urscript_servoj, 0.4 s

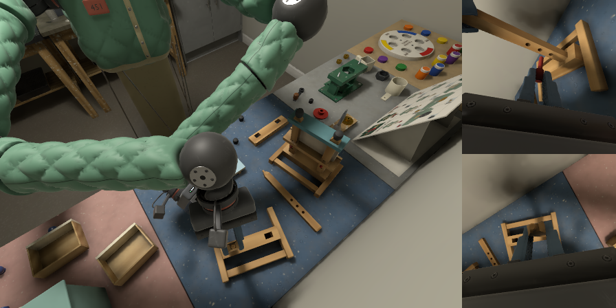R joints 79 14 -78 80 -126 87 68, 946 87 218, 43 -3 -90, -7 -100 0, 21. L joints 93 20 -122 102 -154 98 45, 860 82 116, 79 49 -36, -24 -29 -93, 13. Torso joints 721. Camera 1037 70 691, -52 17 -83, 38 92 -4
servoj([1.3831, 0.2446, -1.3606, 1.4012, -2.2046, 1.5250, 1.1796]) # right
rq_move(206) # right
servoj([1.6184, 0.3494, -2.1264, 1.7756, -2.6859, 1.7164, 0.7825]) # left
rq_move(226) # left
set_torso([0.721])

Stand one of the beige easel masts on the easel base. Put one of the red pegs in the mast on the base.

servoj([1.3786, 0.2441, -1.3613, 1.3982, -2.2015, 1.5223, 1.1780]) # right
rq_move(254) # right
servoj([1.6099, 0.3467, -2.1263, 1.7591, -2.7062, 1.7253, 0.8343]) # left
rq_move(254) # left
set_torso([0.719])
